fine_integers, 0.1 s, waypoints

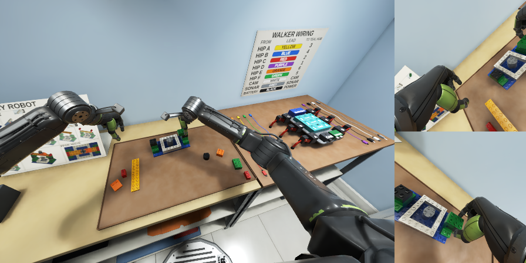R 607 1 90, 1 1 -100, 97 24 1, 19, tips 15 24 124, 15 70 125, 7 45 63, -10 43 56, -22 42 51. L 535 265 165, 0 0 -100, -100 -1 0, 25, tips 15 -19 124, 15 -74 125, 6 -44 74, -10 -40 66, -21 -39 60. Base. Camera 106 -8 546, 72 -9 -68, -12 -99 0
60738,72,9001,-19358,-24723,-200,1851,1469,2358,12430,1500,6965,12537,683,4454,6268,-980,4262,5576,-2212,4202,5112,53540,26491,16484,-22341,22085,-87,2458,1513,-1941,12391,1548,-7420,12545,601,-4377,7412,-996,-3986,6572,-2149,-3896,5976,0,0,0

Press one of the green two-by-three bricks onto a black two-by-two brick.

60701,145,11322,-19351,-24736,-230,2564,1474,1912,12436,1496,7406,12543,683,4304,6868,-980,4212,5926,-2162,4052,5412,53552,26534,16519,-22481,21905,-55,2462,1504,-1953,12391,1542,-7401,12542,592,-4406,7355,-997,-3986,6576,-2127,-3899,5989,15,3,4
